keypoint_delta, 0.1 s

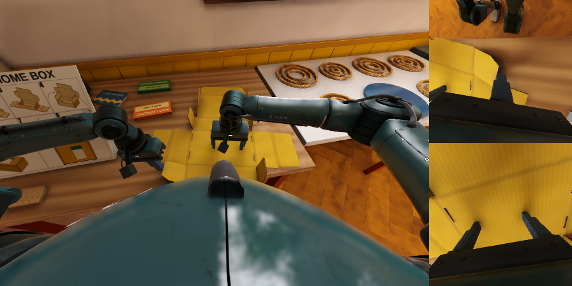R 49 474 326, 1 100 9, -100 0 6, 90. L -176 452 229, 22 98 -2, -97 22 4, 0. Base. Head 3 55. Camera 490, 0 81 58, 100 0 0

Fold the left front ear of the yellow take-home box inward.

R501508500504499500495499501 L505497502508499499516495498 B500500500
